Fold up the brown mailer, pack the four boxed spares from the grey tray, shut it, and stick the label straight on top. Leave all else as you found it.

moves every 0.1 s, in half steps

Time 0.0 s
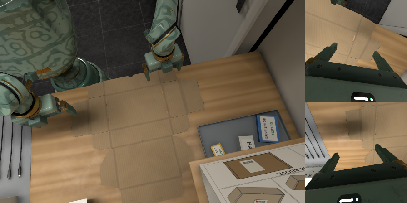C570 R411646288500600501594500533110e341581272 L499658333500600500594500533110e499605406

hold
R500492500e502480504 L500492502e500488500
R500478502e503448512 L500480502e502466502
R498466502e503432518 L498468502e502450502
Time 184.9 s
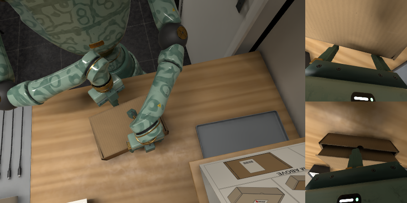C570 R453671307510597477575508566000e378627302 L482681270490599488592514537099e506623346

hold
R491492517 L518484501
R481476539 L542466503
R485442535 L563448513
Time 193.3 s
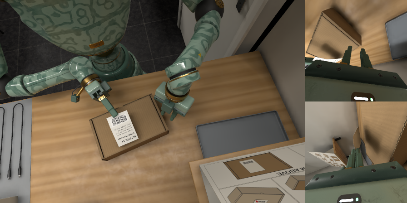C570 R458658295560525424490597524000e353645318 L503660293484596475584500445026e537624372

R529508546
R509500517500498500500
R500500502
hold
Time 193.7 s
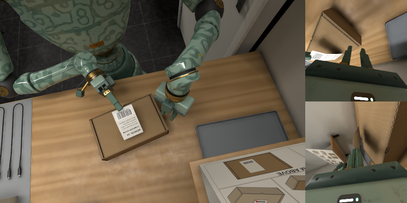C570 R460659298561525425490597524000e357648320 L503660293484596475584500445026e537624372

hold
hold
R498522500508500505500 L467504487500498500500
R496544500516500507500 L434508473
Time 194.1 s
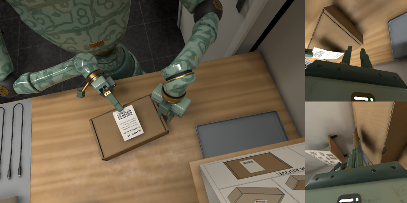C570 R460663298560529426488595528000e357648320 L498661291484596475584500446026e535625370

R496546502519500507500 L420510468500498500500
R496540506521498510500 L422508468500496500500
R497532508517498509500e500498496 L424510470
R497526508514500507500e502498496 L430510473498498500500
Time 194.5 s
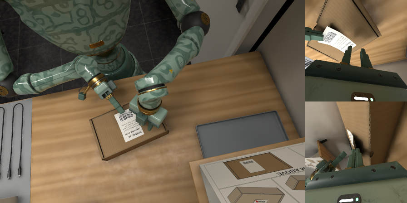C570 R459671299559542431482590540000e356648321 L481664284484596476585501448026e525626360

R498516504510500503500 L457504483
L484498495
L500498500500500500500
hold
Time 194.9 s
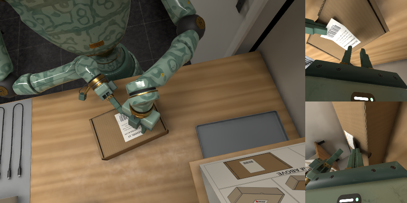C570 R459672299559545432481589543000e356648320 L478664282485596475585500448026e521627357

hold
hold
hold
hold
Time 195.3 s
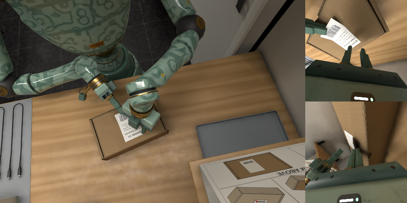C570 R459672299559545433482589543000e356648321 L478664282485596475585500448026e521627357

hold
hold
L476518494
L455536489
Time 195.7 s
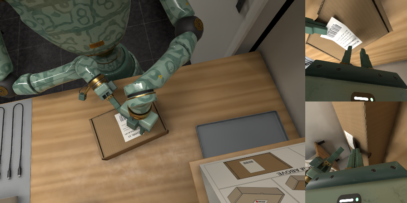C570 R459672299559545432482589543000e356648321 L474667281485596475585500448026e519627356

L451540486
L463538489
L480534497
L494528500
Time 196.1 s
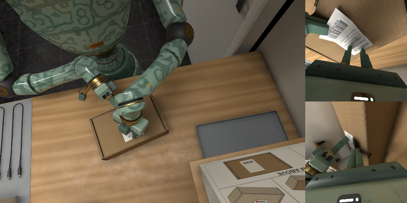C570 R459672299559545433482589543000e356648321 L468675279485596476585500448026e512631354

R500500502 L498514500
L500510500
hold
hold
R500500502500500502512
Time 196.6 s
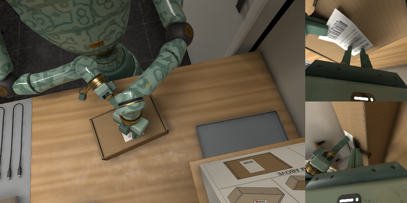C570 R459672299559545432482589543001e356648321 L468675279485596475586500448026e512631355

hold
hold
hold
R491492511
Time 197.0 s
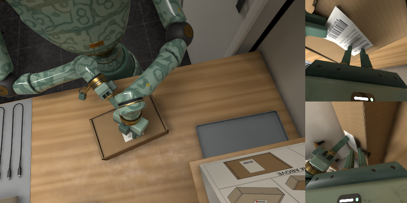C570 R459672300558545432481588543012e356648321 L468675279485596475586500448026e512631355

R476480526
R460472529
R447470514
R437474489 L498502506
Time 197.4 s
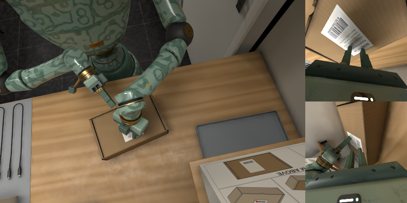C570 R449667305558545433481588543012e349648323 L468675279485596475586500448026e512631355

R423476462e419452480 L495492514
R414476449e408434475 L488486529
R412476447e405426483 L481490545
R433480459e428440493 L481506543
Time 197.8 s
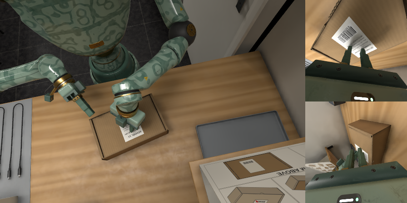C570 R433662295558545433481588543012e330636319 L466674285485596475585500448026e515633357

R467488480 L490518523
R492496493500502500500 L499518508
L500508502
L500502504
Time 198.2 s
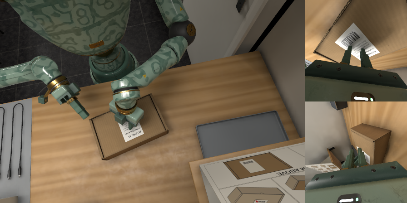C570 R429661293558545432481588543012e325632319 L464676288485596475585500448027e515634359

L500490506
L495482518
L485484535
R500500502 L481496543
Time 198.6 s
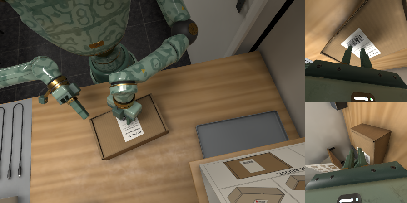C570 R429661293558545432481588543012e326632319 L462673293485596475585500448026e517634360

L486508531
L493516518
L495520508
L498516504
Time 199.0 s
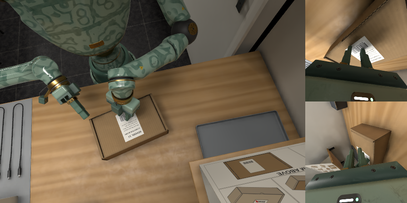C570 R429661293558545432481588543012e326632319 L461676296485596475586500448026e517636362

hold
hold
hold
hold
R486488495500500500529 L500478502
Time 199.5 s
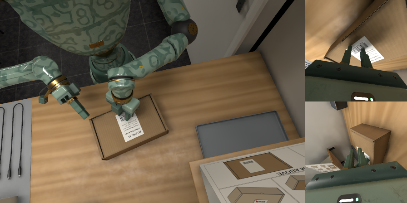C570 R429661293558545432481588543012e326632319 L461676296486596474585499448027e517636362

R475476488500500500540 L506448504502500502507e509480489
R469470486500500500540 L524434506
R469472488500500500540 L543442513500500500519
R482482493500500500540 L565454517
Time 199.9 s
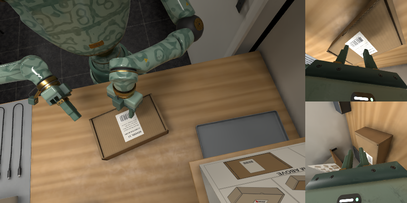C570 R423655290558545432481588543035e319625319 L465664298485596475586500448046e522631362

R494494498500500500534 L579462520500500500512
L583462522
L583462522502500500511
L583464522e549474542
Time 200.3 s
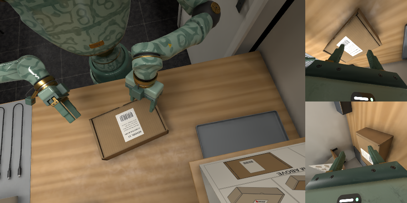C570 R422655290558545432481588543069e318624319 L483656303484595475586500448069e535624370

L579466520e541476541
L549478514
hold
R500500500
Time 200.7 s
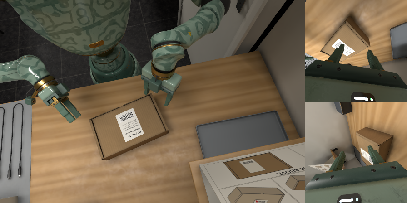C570 R422655290558545432481588543069e318624319 L493651306484595475586500448069e541621376

hold
hold
hold
hold
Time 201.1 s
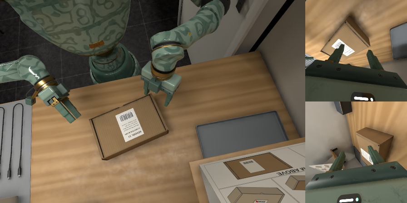C570 R422655290558545432481588543069e318624319 L493651305485596475586500448069e541621375

hold
hold
hold
hold
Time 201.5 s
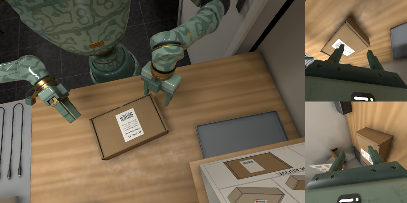C570 R422655290558545432481588543069e318624319 L493651305485596475586500448069e541621375

hold
hold
hold
hold
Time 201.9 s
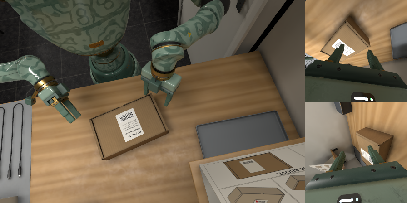C570 R422655290558545432481588543069e318624319 L493651305485596475586500448069e541621375

done
